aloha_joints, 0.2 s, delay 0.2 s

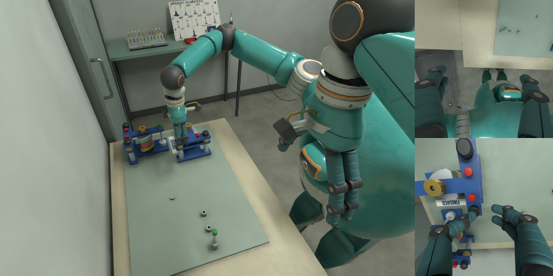R joints 105 83 -84 105 102 -83 -47, 479 -311 145, 0 0 -100, 0 100 0, 27, tips 0 -22 145, 12 21 147, -12 22 147. L joints 128 66 -54 106 -51 115 -7, 343 146 406, 0 0 -100, 0 -100 0, 126, tips 0 75 145, 12 -74 147, -12 -74 147. Torso joints 443. Base. Camera 565 336 707, -21 -72 -66, -95 30 -2
[2.233, 1.147, -0.947, 1.854, -0.893, 2.013, -0.115, 1.00, 0.000, 0.075, 0.145, 0.012, -0.074, 0.147, -0.012, -0.074, 0.147, 1.841, 1.455, -1.471, 1.825, 1.784, -1.452, -0.820, 0.21, 0.000, -0.022, 0.145, 0.012, 0.021, 0.147, -0.012, 0.022, 0.147, 0.443, 0.000, 0.000, 0.000]

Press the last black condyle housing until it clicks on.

[2.233, 1.142, -0.949, 1.846, -0.898, 2.016, -0.120, 1.00, 0.000, 0.075, 0.145, 0.012, -0.074, 0.147, -0.012, -0.074, 0.147, 1.805, 1.440, -1.478, 1.823, 1.760, -1.415, -0.821, 0.21, 0.000, -0.023, 0.146, 0.012, 0.021, 0.147, -0.012, 0.021, 0.147, 0.443, 0.000, 0.000, 0.000]
